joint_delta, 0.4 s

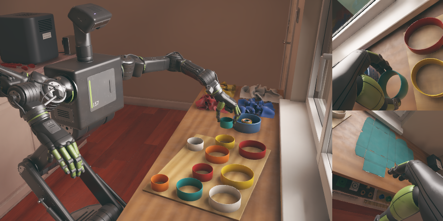R joints 39 135 -43 134 110 -35 14, 300 -411 236, 0 0 -100, 100 0 0, 96, tips 15 -12 123, 21 106 124, 4 106 125, -13 107 122, -28 104 102. L joints 72 74 -76 109 53 -68 62, 497 390 103, 0 -1 -100, -94 -35 1, 53, tips 15 -12 124, 24 -79 125, 6 -79 125, -10 -43 56, -22 -42 51. Torso joints 320. Base. Camera 949 -957 728, -46 80 -38, 87 50 -1

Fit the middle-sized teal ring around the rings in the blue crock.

L490516521338557572377485t500487499i500506500m500506499r500500500l501501501 B500500500
